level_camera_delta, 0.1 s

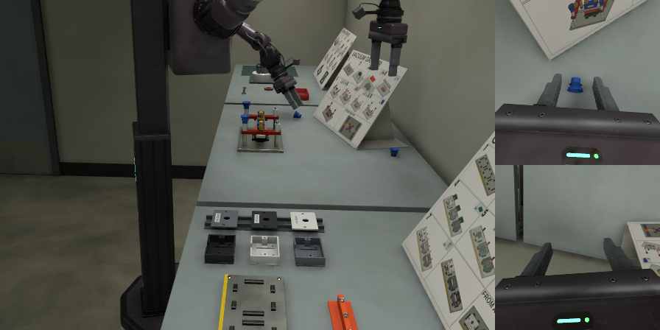R 369 233 1350, 0 100 0, -30 0 95, 79. L 206 484 1941, 53 81 -26, -44 -1 -90, 48. Base. Camera 1390, 1 36 93, 100 -2 0

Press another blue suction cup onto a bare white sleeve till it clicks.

R502501500500500500500 L499520503494500486500 B500500500
